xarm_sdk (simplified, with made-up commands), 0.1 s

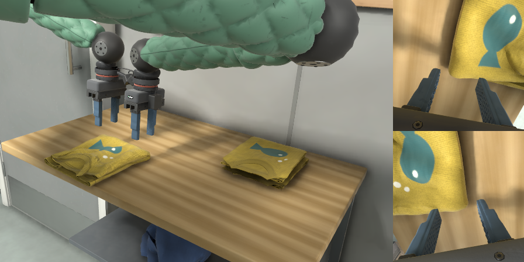R 684 -28 898, -9 0 -100, 100 1 -9, 50. L 686 118 900, -8 0 -100, -100 0 8, 50. Base. Camera -13 -658 1283, 78 51 -37, 56 -82 5
right.set_servo_cartesian([683.7, -27.5, 898.5, -174.7, 0.2, 90.4])
right.set_gripper_position(389)
left.set_servo_cartesian([686.0, 118.2, 899.6, 175.1, 0.1, -89.8])
left.set_gripper_position(388)
base.move(0.0, 0.0, 0.0)

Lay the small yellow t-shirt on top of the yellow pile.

right.set_servo_cartesian([683.1, -27.9, 871.8, -174.5, 0.2, 90.4])
left.set_servo_cartesian([686.4, 117.8, 872.8, 174.6, 0.0, -89.8])
base.move(0.0, 0.1, 0.0)
